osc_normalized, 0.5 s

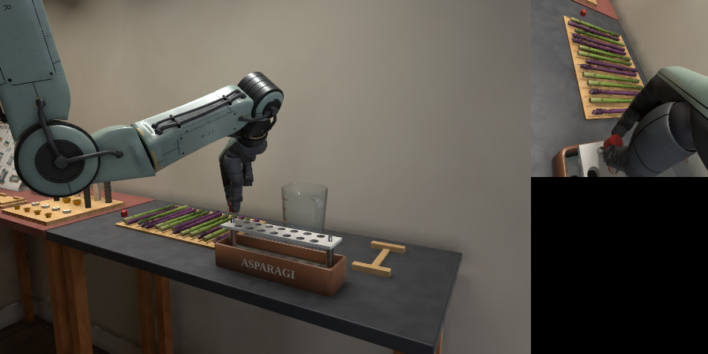R 509 -36 142, 2 2 -100, 60 80 3, 4, tips 20 41 148, 21 73 150, 8 54 76, -13 52 68. Base. Camera -129 -569 354, 80 56 -18, 57 -82 0

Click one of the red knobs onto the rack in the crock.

[-0.013, 0.001, -0.058, 0.000, -0.036, 0.000, 1.00, 0.000, 0.000, 0.000, 0.000, 0.000, 0.000, 0.000, 0.000, 0.000, 0.000, 0.000, 0.000, 0.000, 0.000, 0.000]
